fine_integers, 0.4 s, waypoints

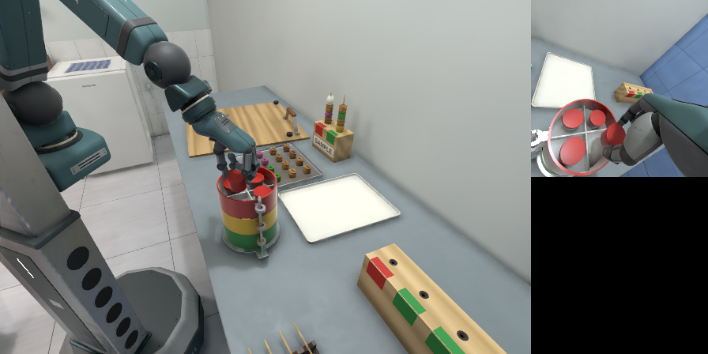R 49 -547 1054, 2 5 -100, -8 -100 -5, 22, tips 15 21 124, 15 72 125, 6 43 69. Base. Camera -366 -765 1382, 76 29 -58, 34 -94 -2
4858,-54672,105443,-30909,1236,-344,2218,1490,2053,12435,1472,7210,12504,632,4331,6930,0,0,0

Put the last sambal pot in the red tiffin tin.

4775,-54726,102740,-30867,1155,-256,784,1506,2432,12330,1508,6853,12553,625,4329,6981,-2,0,4
